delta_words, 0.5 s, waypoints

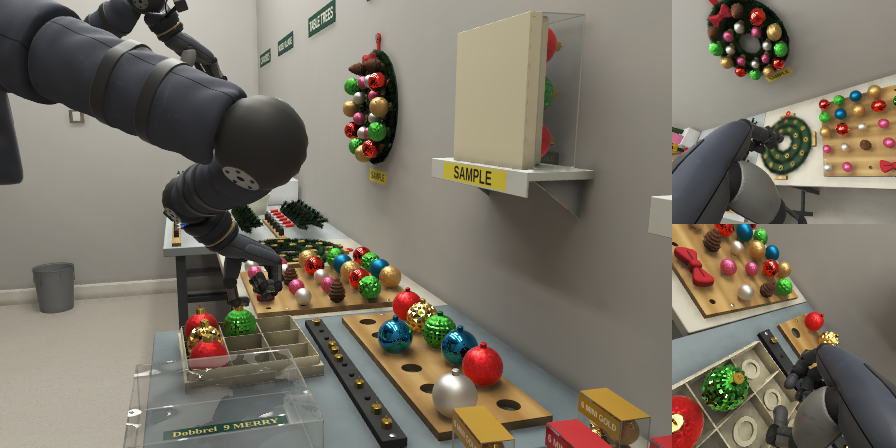R -133 305 927, 8 100 -2, 77 -5 63, 11, tips 18 29 107, 17 66 107, 6 43 74, -10 40 66, -21 39 59. L -292 -50 1285, 0 100 0, -73 0 -69, 96, tips 15 12 123, 21 -106 124, 4 -106 125, -13 -107 122, -28 -104 102. Base. Camera 377, 0 18 98, 100 0 0

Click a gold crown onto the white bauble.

R right 115 up 1 near 152 tipaway 1 cw 1 tipleft 3t500500499i500500500m500500500r500500500l499500500 L right 0 tipaway 0 B500500500
